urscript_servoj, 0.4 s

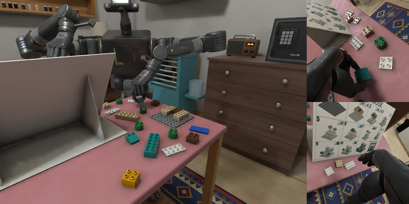R joints 108 45 -61 118 -112 102 -115, 527 -167 192, 0 0 -100, 100 0 0, 96, tips 15 -12 123, 21 106 124, 4 106 125, -13 107 122, -28 104 102. L joints 122 55 -109 131 70 -47 36, 456 111 36, 0 0 -100, -66 75 0, 14, tips 15 -27 124, 15 -68 125, 6 -45 63, -10 -42 56, -22 -42 51. Torso joints 102. Base. Camera 1223 198 317, -93 -3 -36, -3 100 0
servoj([1.8885, 0.7842, -1.0732, 2.0621, -1.9489, 1.7856, -2.0154]) # right
rq_move(0) # right
set_thumb([0.015, -0.012, 0.123]) # right
set_index([0.021, 0.106, 0.124]) # right
set_middle([0.004, 0.106, 0.125]) # right
set_ring([-0.013, 0.107, 0.122]) # right
set_little([-0.028, 0.104, 0.102]) # right
servoj([2.1323, 0.9525, -1.9026, 2.2793, 1.2302, -0.8249, 0.6292]) # left
rq_move(218) # left
set_thumb([0.015, -0.027, 0.124]) # left
set_index([0.015, -0.068, 0.125]) # left
set_middle([0.006, -0.045, 0.063]) # left
set_ring([-0.010, -0.042, 0.056]) # left
set_little([-0.022, -0.042, 0.051]) # left
set_torso([0.102])
set_base([0.000, 0.000, 0.0000])

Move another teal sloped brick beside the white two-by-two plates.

servoj([2.0858, 0.9478, -1.9141, 2.2768, 1.1620, -0.8078, 0.6544]) # left
rq_move(254) # left
set_thumb([0.014, -0.027, 0.124]) # left
set_index([0.015, -0.067, 0.125]) # left
set_ring([-0.011, -0.043, 0.055]) # left
set_base([0.000, 0.000, -0.0005])
